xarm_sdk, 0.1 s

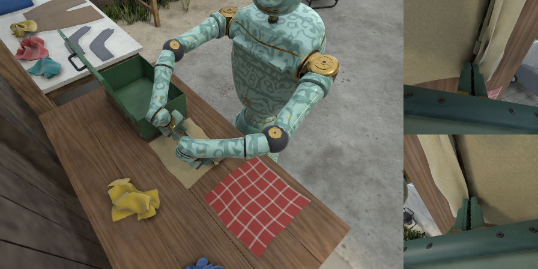R 508 -72 27, -50 0 -86, 86 0 -50, 3. L 508 129 26, -50 0 -86, -86 -1 50, 2. Base. Camera 826 496 863, -36 -47 -81, -78 62 -2
right.set_servo_cartesian([508.3, -71.6, 27.3, -149.7, 0.0, 90.0])
right.set_gripper_position(27)
left.set_servo_cartesian([508.3, 129.2, 26.3, 149.7, 0.2, -89.5])
left.set_gripper_position(16)
base.move(0.0, 0.0, 0.0)

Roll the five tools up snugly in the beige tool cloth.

right.set_servo_cartesian([514.1, -72.2, 29.1, -149.7, 0.1, 90.0])
right.set_gripper_position(132)
left.set_servo_cartesian([513.6, 130.1, 27.7, 149.7, 0.2, -89.5])
left.set_gripper_position(98)
base.move(-0.1, 0.2, 0.0)
